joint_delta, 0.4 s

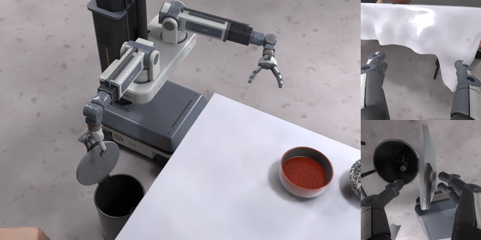R joints 84 96 21 -2 -89 108, 89 -635 590, -2 -12 -99, -98 22 -1, 65, tips 0 -42 145, 12 41 147, -12 41 146. L joints 13 84 98 77 -83 -5, 628 58 680, 31 -92 -24, -95 -31 -2, 126, tips 0 75 145, 12 -74 147, -12 -74 147. Torso joints 279. Camera 983 -1530 2273, -29 57 -77, 88 48 2

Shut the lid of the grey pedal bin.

R401480507418523456513t500493500i500507500m500507500
